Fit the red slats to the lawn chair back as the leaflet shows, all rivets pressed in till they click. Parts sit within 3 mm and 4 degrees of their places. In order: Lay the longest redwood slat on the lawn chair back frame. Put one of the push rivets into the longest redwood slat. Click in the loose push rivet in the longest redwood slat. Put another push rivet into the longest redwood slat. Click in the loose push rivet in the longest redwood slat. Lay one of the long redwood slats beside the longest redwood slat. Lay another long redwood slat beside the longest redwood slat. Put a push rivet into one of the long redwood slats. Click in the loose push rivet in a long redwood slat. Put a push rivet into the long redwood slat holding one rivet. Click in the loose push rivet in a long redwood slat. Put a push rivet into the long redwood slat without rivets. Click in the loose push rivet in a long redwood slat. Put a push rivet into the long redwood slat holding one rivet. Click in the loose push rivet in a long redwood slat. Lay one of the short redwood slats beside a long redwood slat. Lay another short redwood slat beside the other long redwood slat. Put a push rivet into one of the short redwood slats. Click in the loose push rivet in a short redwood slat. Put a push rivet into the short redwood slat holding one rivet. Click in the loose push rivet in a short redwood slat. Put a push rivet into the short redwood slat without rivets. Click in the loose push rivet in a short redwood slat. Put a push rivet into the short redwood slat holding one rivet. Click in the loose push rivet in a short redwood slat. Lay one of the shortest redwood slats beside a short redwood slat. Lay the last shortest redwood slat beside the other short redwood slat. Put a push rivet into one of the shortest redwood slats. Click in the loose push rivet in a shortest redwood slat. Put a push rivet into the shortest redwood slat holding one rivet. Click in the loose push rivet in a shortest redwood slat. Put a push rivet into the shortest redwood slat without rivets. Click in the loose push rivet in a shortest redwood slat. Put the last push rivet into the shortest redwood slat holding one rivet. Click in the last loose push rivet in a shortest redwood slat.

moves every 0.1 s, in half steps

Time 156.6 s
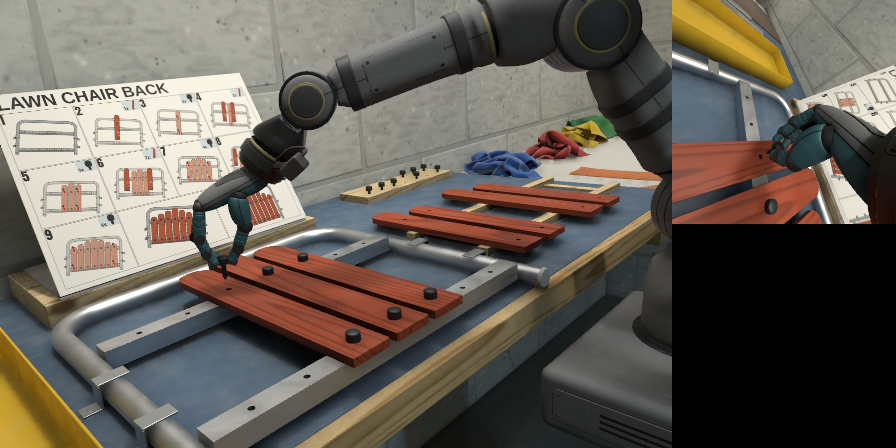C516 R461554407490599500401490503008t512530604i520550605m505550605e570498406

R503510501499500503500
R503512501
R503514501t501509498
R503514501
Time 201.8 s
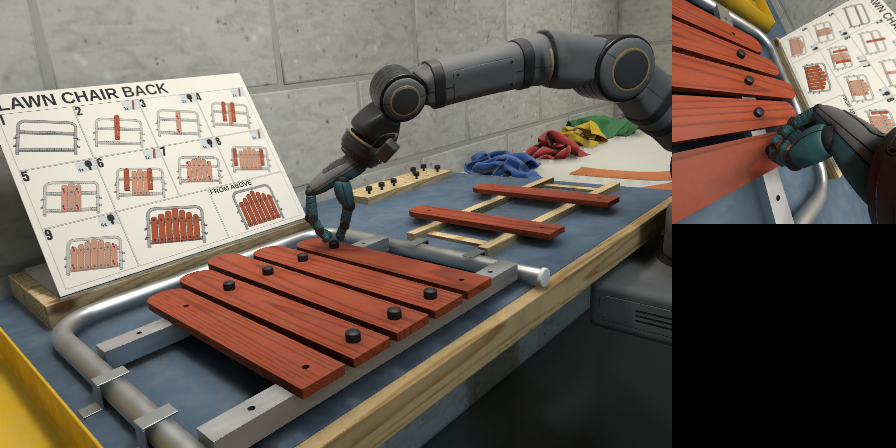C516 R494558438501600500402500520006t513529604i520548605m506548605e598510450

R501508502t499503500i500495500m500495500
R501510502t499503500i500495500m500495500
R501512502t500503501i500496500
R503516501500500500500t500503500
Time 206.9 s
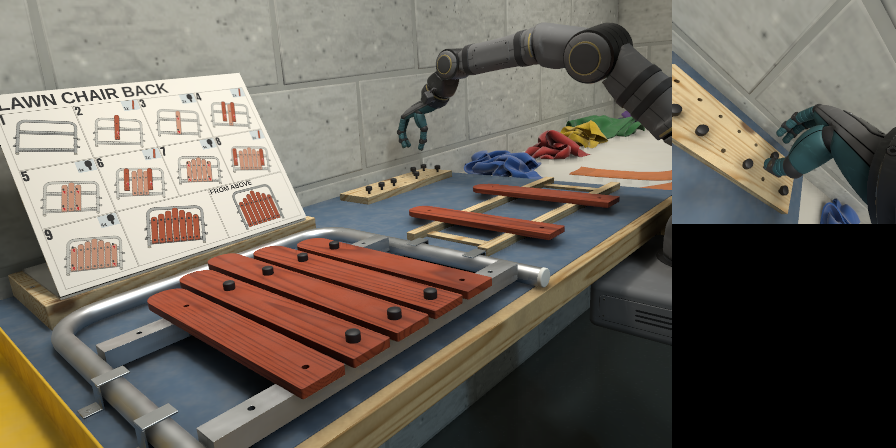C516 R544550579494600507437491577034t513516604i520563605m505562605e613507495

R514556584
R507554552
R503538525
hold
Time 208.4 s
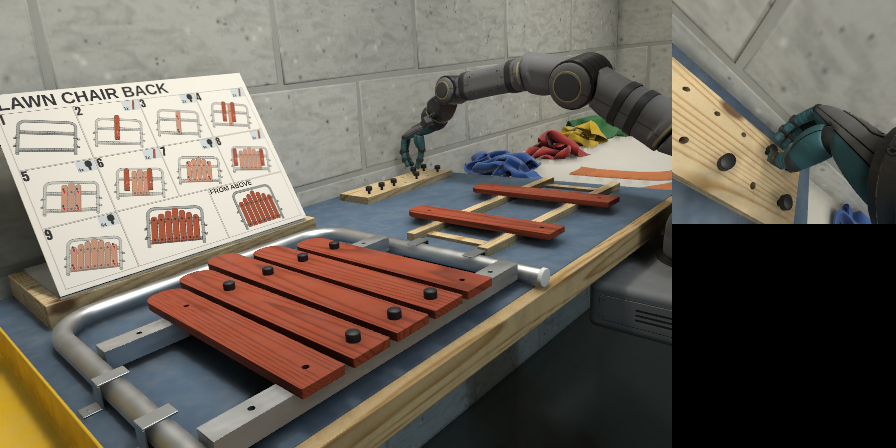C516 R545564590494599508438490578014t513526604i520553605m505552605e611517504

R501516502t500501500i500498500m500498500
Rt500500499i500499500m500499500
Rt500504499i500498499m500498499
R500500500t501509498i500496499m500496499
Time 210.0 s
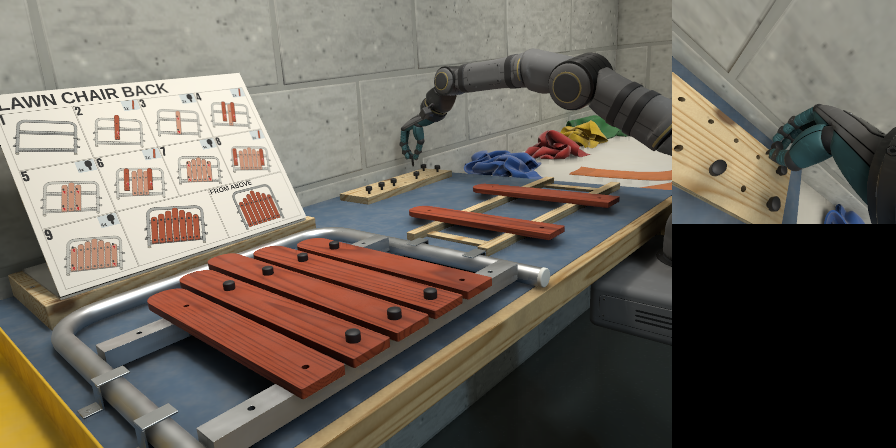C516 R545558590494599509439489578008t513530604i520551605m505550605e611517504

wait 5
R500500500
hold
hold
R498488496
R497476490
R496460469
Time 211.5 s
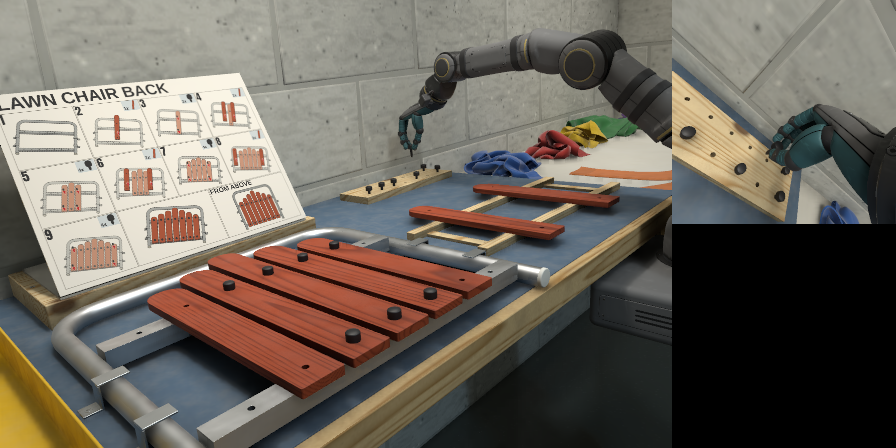C516 R543550580494599509438489578008t513530604i520551605m505550605e613506494

R482490360500498500500
R483496357
R483500357497496499500
R482500356497496499500
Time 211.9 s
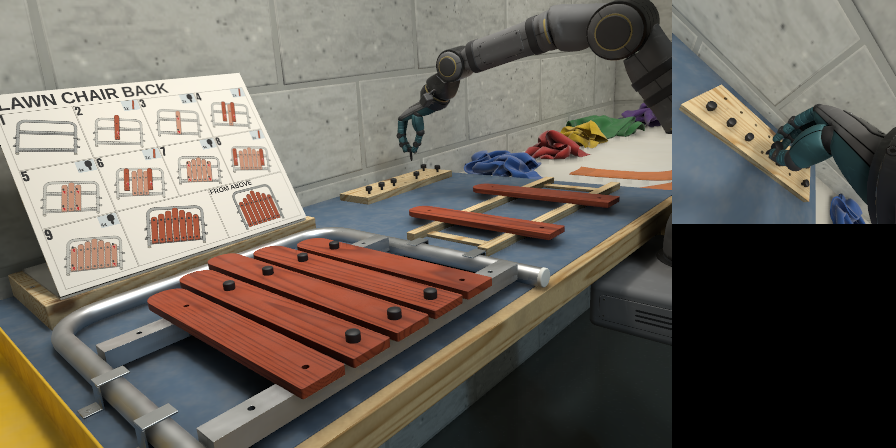C516 R539548555493599509437488577008t513530604i520551605m505550605e618496478

R481500358497496499500t500508497
R481500358499496498500
R481500358499496498500
R483500357499494498500
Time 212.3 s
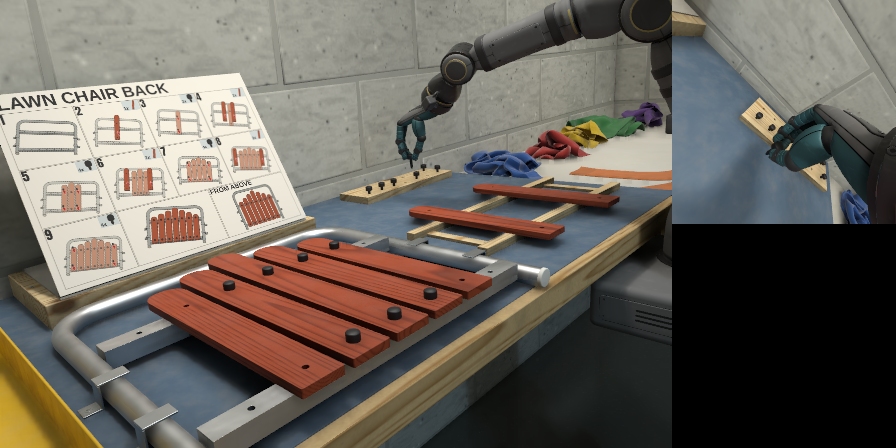C516 R536548531493599509436489576008t513529604i520550605m505550605e624491468

R483498357500494500500
R483498357498494501500
R483498357498494501500
R485500358497494499500
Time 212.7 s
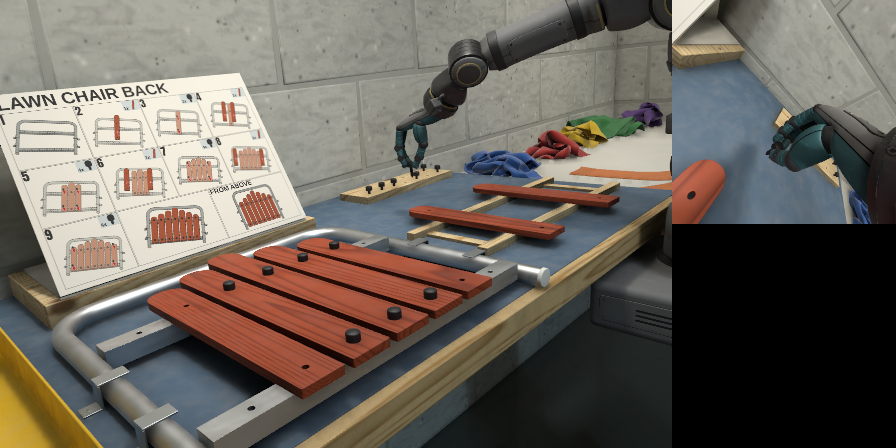C516 R533548508493599508433489573008t513529604i520550605m505550605e629489463

R487500358499492498500
R487500358500492500500
R488500359500492500500
R490498358500490500500
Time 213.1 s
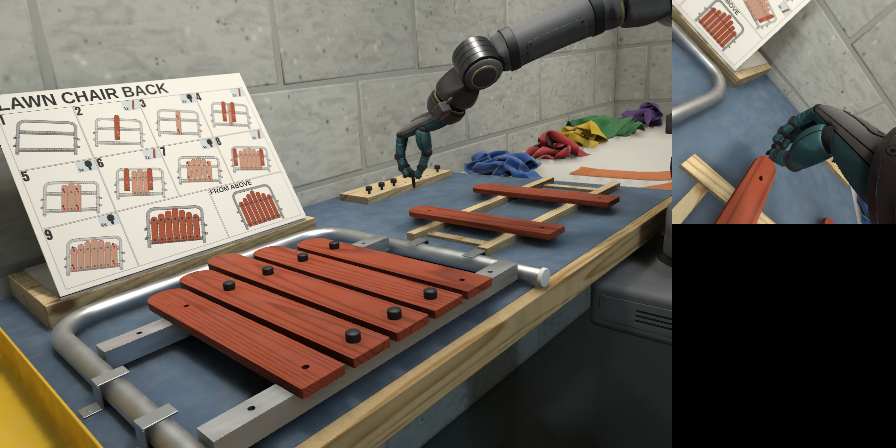C516 R531548485492599508430489571008t513529604i520550605m505550605e632488460

R492498358499490498500
R492498358497490499500
R493500357498490501500
R496500358498490501500e484508463
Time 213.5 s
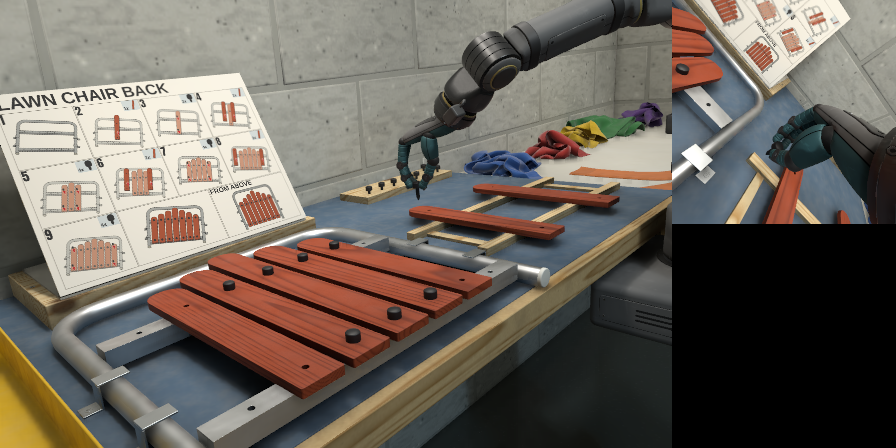C516 R529548461492599507426489567008t513529604i520550605m505550605e630489456

R498500357500488500500
R500498358500488500500
R500500358500488500500
R503500359498488501500
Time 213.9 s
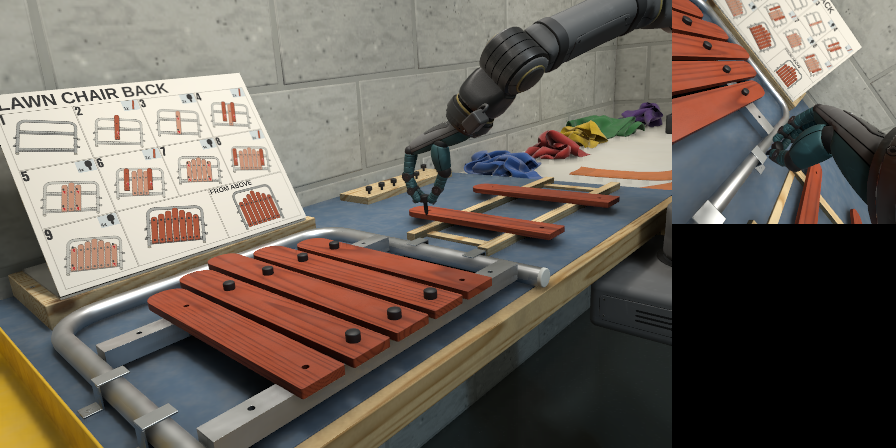C516 R529548438492599507422489562008t513529604i520550605m505550605e627490449

R505500358498486501500
R509502358498486501500
R511504362500486500500
R513512374500488500500
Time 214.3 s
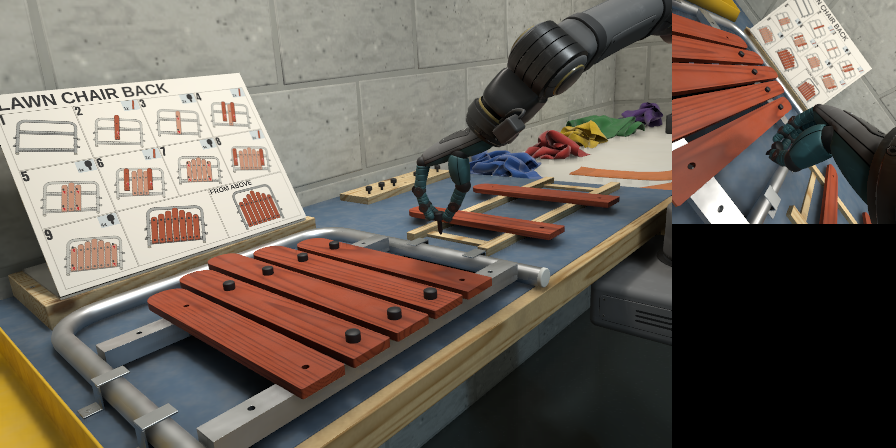C516 R530549415491599506418489556008t513529604i520550605m505550605e623494442

R512520390500488500500
R509524422
R506524453498494501500
R503516479
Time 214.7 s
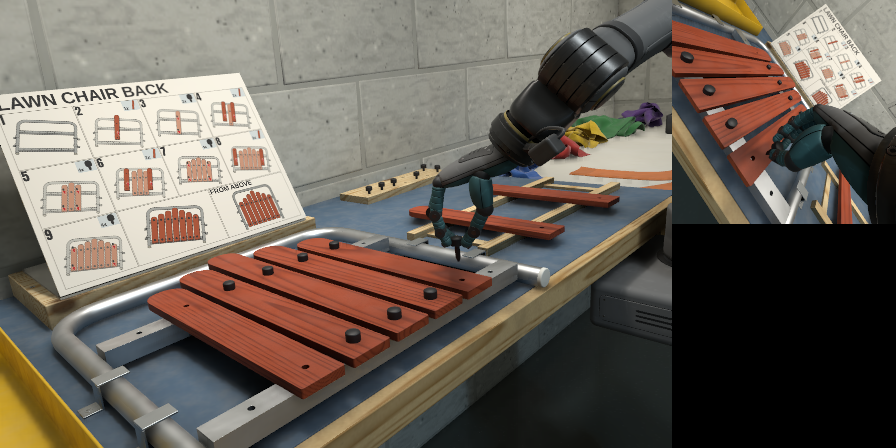C516 R532552399491599506415489552008t513529604i520550605m505550605e620498435

hold
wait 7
R500498504
hold
hold
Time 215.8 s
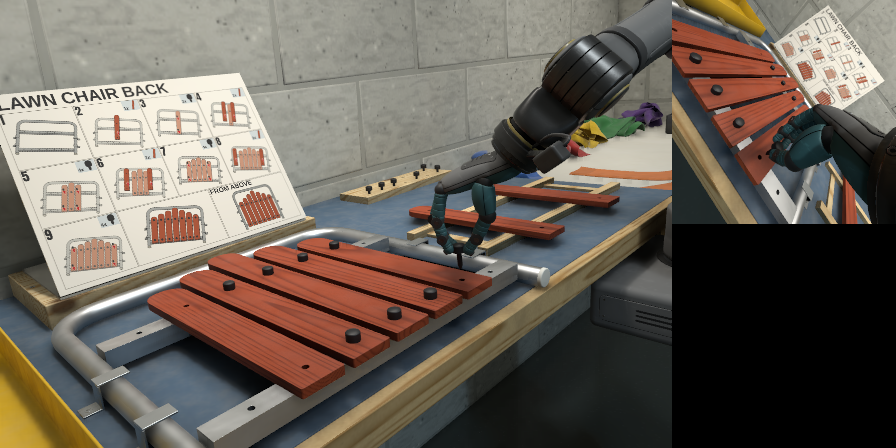C516 R532553398491599506415489551008t513529604i520550605m505550605e620498435

R499502503
R501506502499500498500
R501510502
R503512501
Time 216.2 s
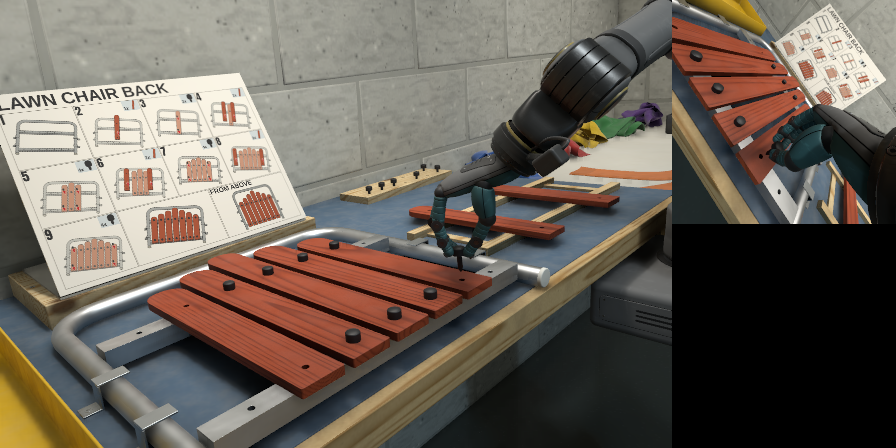C516 R532554398491599505415490551008t513529604i520550605m505550605e620498435

R501514502
R501514502
R501514502
R501514502
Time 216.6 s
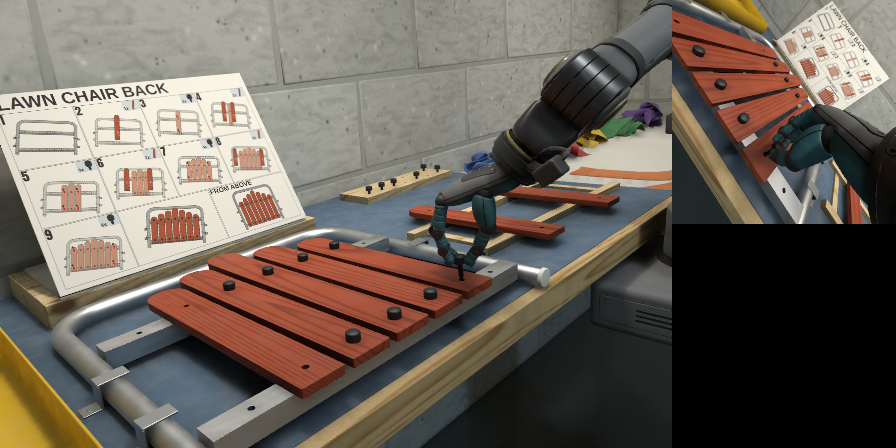C516 R532557398491599505415490551008t513529604i520550605m505550605e619499434

R501514502
R499514503
R499512503
R499512503
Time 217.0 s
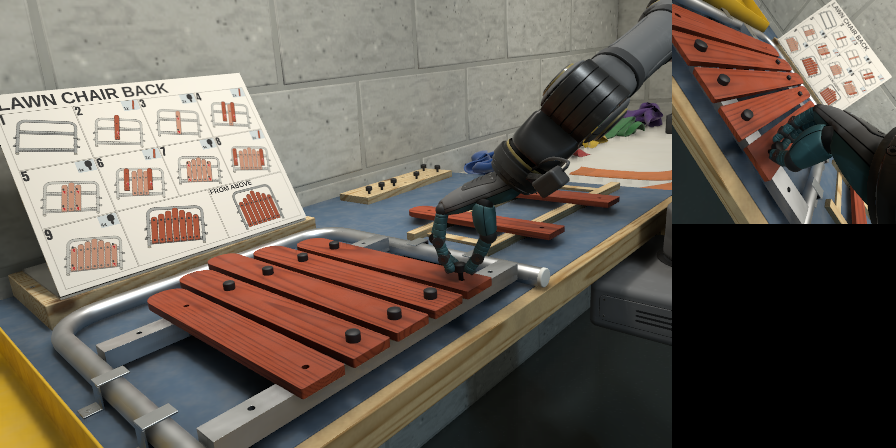C516 R532559398491599505415490551008t513529604i520550605m505550605e619499434

R501510502
hold
hold
hold
hold
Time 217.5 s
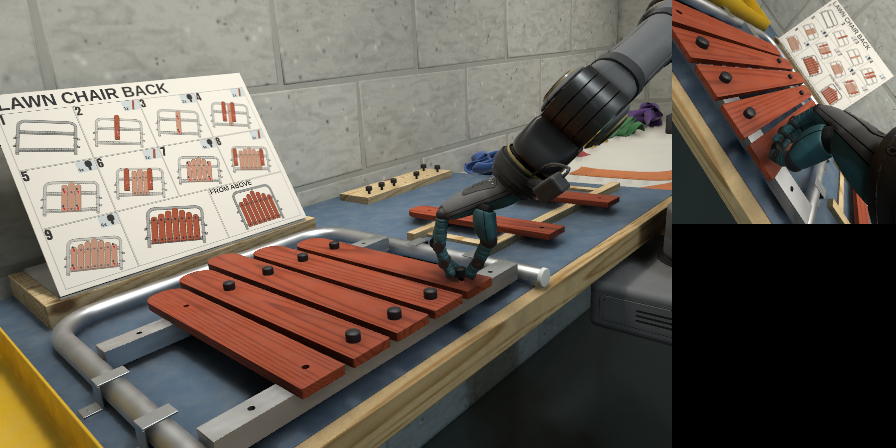C516 R532561398491599505415490551008t513529604i520550605m505550605e619499434

R499498503500502500500t501505499i500497499m500497499
Rt500501500i500499500m500499500
R499496503t500499500i500501500m500501500
R501494502499500498500t500499500i500502500m500502500
R499486503493500490500t500498500i500503500m500503500
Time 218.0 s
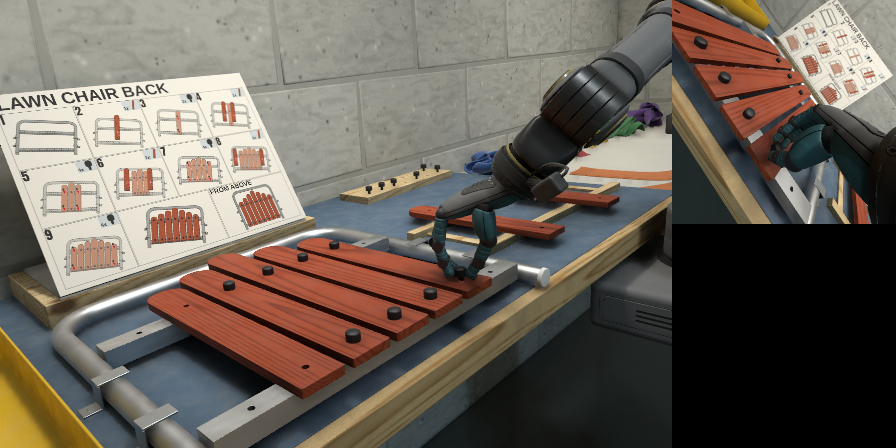C516 R532560398492599506415490552011t513527604i520551605m506551605e619500433

R497478504489500481500
R495480504490500483500
Rt500499500i500502500m500502500
Rt500498500
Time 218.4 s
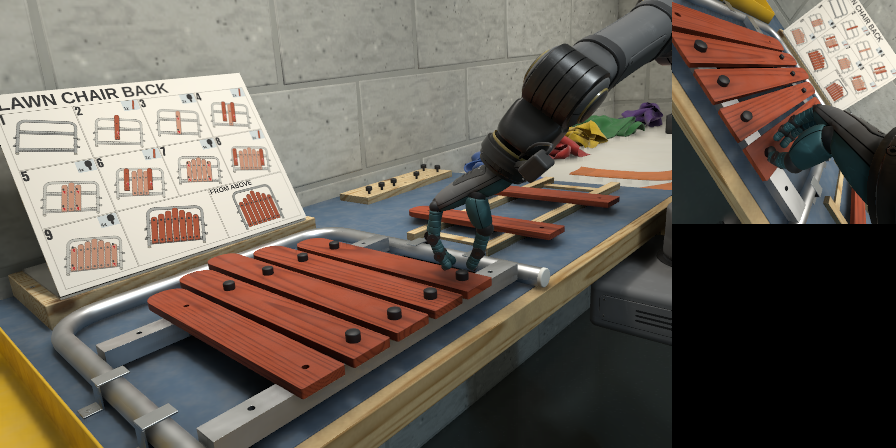C516 R531558398499600501415499552015t513526604i520553605m506553605e617500435

R502498504497500499500
hold
hold
R501498502t500499500
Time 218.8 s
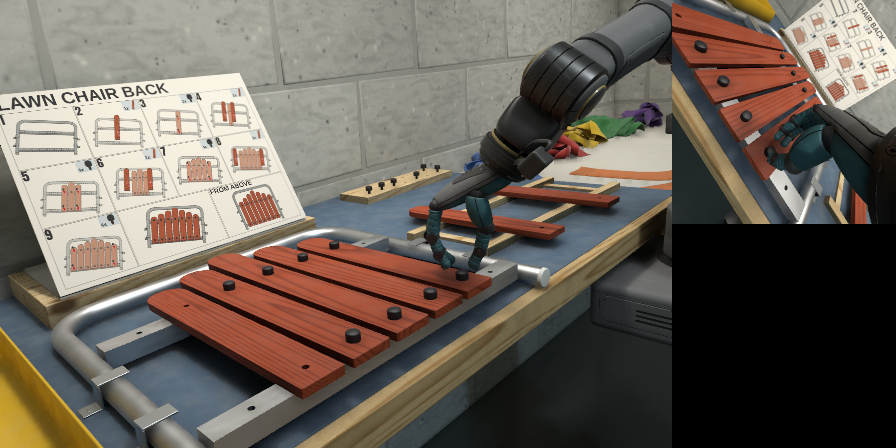C516 R532558398500600500415500552018t512524604i520555605m506555605e617500435

Rt500504500i500495500m500495500
R501500502
R499502503i500495500m500495500
R499504503t500504500i500494500m500495500
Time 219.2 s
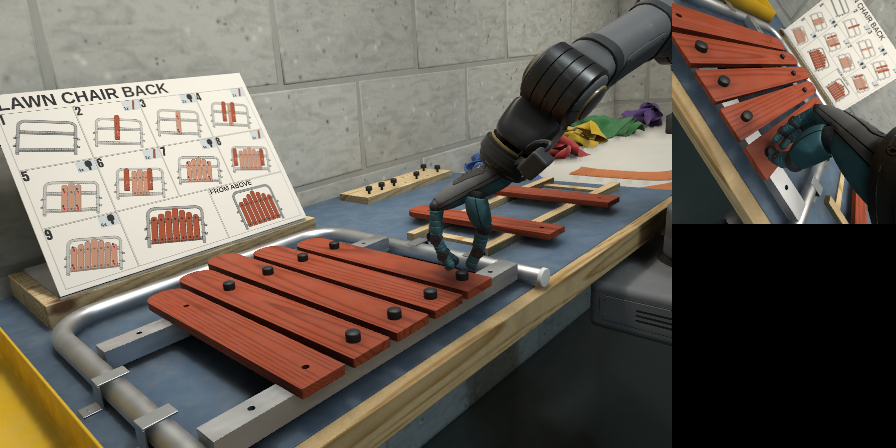C516 R532558398500600500415500552010t513528604i520550605m506550605e617500435

R499506503i500495500m500495500
R501508502t500503500i500494500m500495500
R502510504t500503501i500494500m500495500
R501510502t500504501m500496500
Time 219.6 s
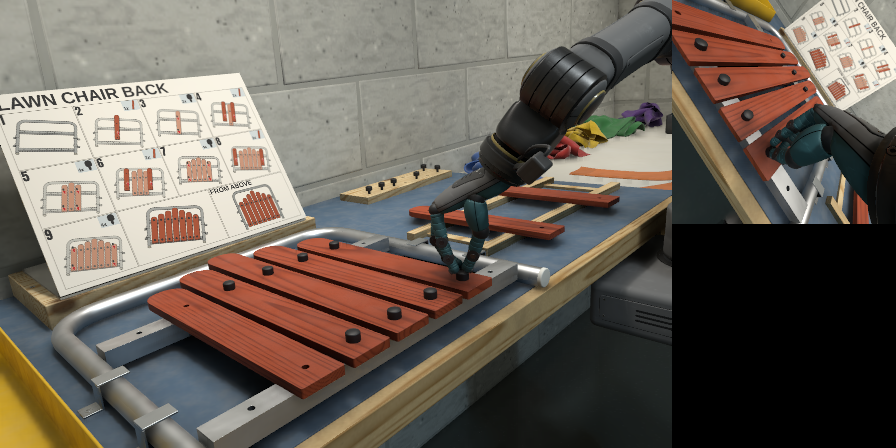C516 R531559398500600500415500552001t513531604i520544606m506545605e617500435

R501514502t500504500
R503518501502500499500m500499499
R503522501t500507498i499497499m499497499
R502524499t501511496i498495498m499495498
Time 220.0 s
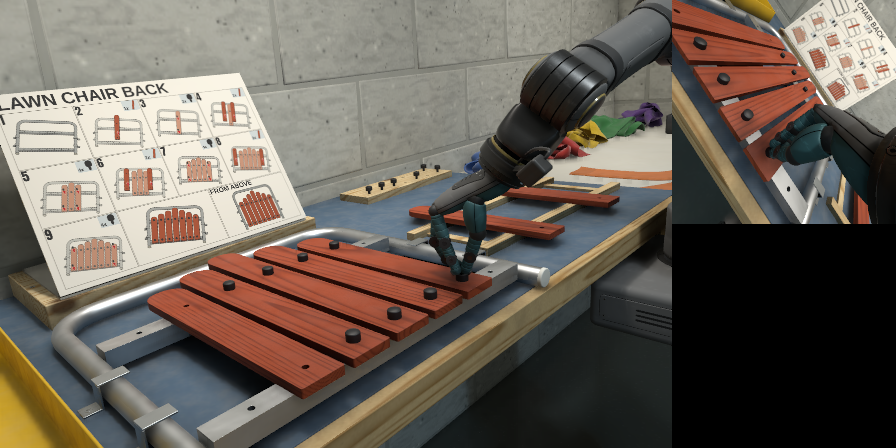C516 R531559398499600500415499552000t512532605i520541605m505544605e617500435

R501500502500500500500t501513495i498494498m499494498
hold
hold
R501500502
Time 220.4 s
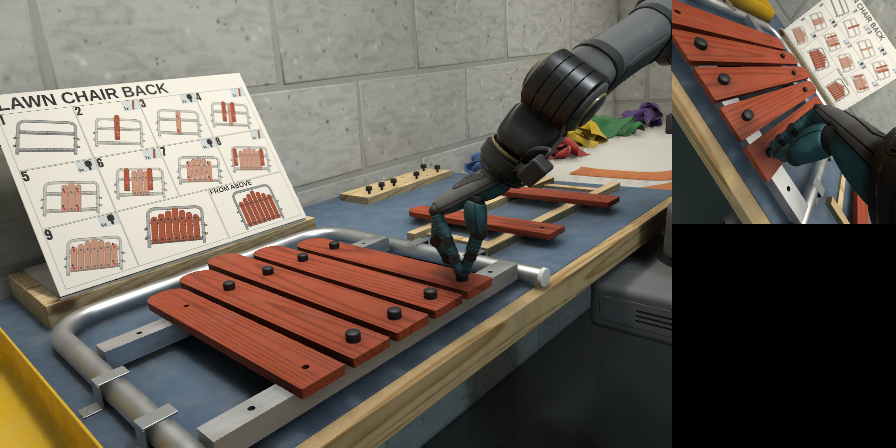C516 R531559398499600500415499552000t512533605i519539604m505543604e617500435

hold
Ri499498499m500496499
hold
R502494504
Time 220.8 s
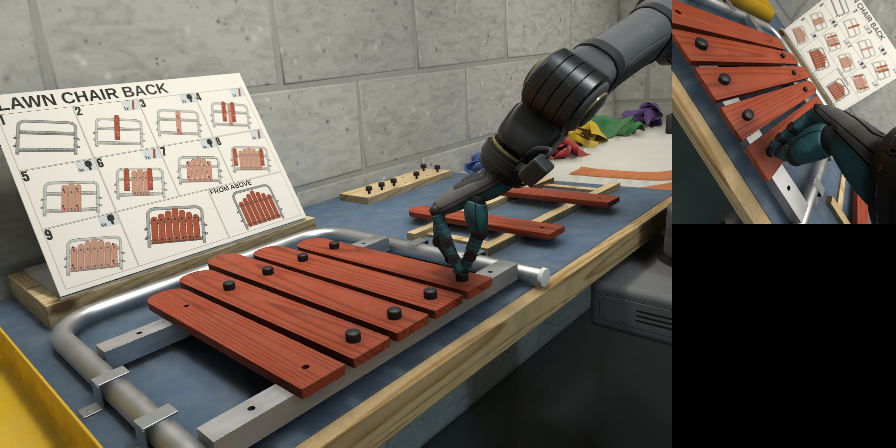C516 R532559398500600500415500552000t512534604i519540605m505540604e617500435

R501490502499500498500
R501490502t501509497m500498499
Rm499497498
R502496504500500500500t502510496i499496498
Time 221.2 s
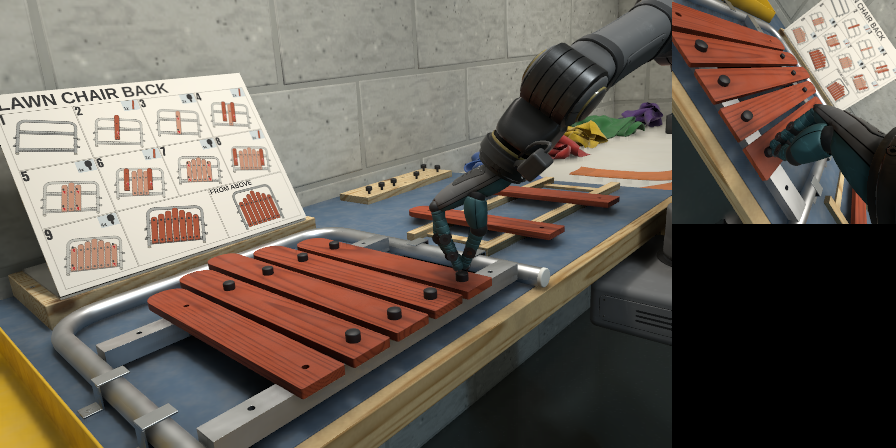C516 R532558398500600500415500552000t512535604i519540605m505541604e617500435

hold
hold
Rt501509497
R499494503t501507498i499497499m500499499
R499484507t501497500i501506501m501507501
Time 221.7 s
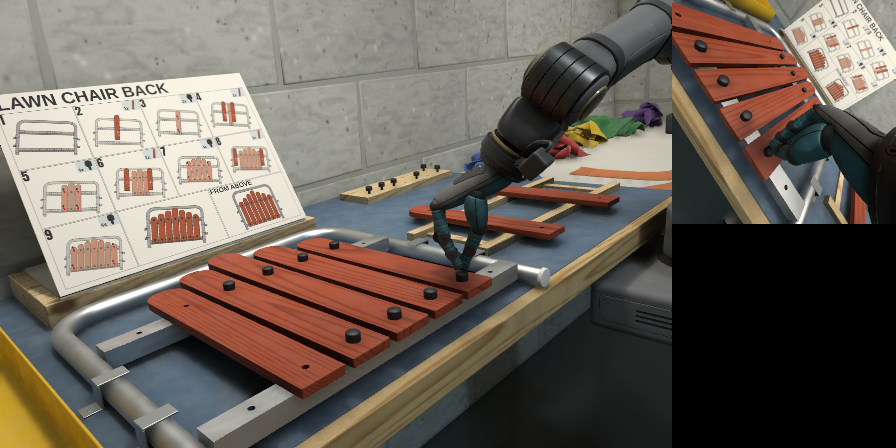C516 R532557398500600500415500552000t512536604i520541605m504541604e617500435

R501472520t500485501i501517501m501516501
R500456542t500480501i501519501m501518501
R500452573500502500500i500515500m500515501
R499458605i499509499m500509500
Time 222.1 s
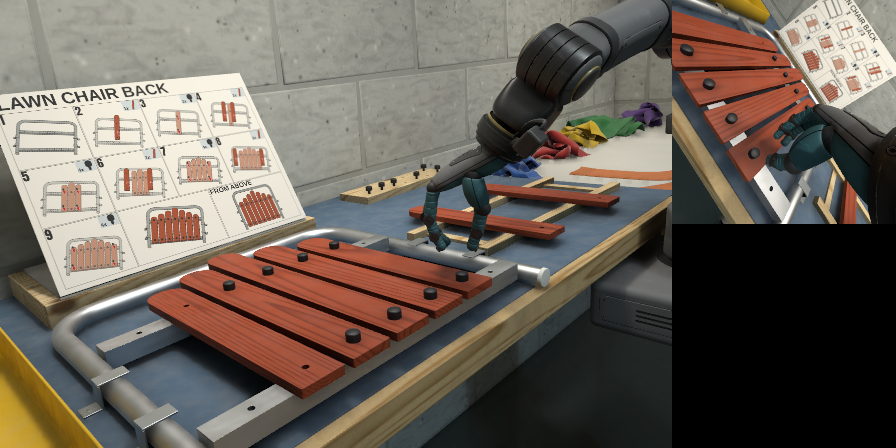C516 R532553401500600500415500552022t513522605i521557606m506557605e619497438

R497470628500504500500
R499484640
R499492645500504500500i500501500
R499498645500504500500
